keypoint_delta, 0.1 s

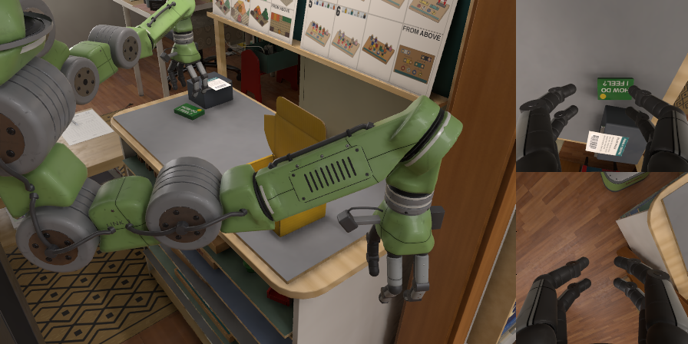R 190 532 484, 0 100 0, -8 0 100, 35, tips 19 -26 147, 18 26 146, -18 25 146, -18 -26 146. L -233 601 1365, 0 100 -2, -75 1 66, 75, tips 18 46 146, 18 -46 147, -18 -46 147, -18 46 147. Base. Camera 718, -1 56 83, 100 2 0

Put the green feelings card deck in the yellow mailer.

R500500501500500495499500504i500500500m500500500r500500500 L487508530495498506505500504t500500500i500499500m500499500r500500500 B500500500
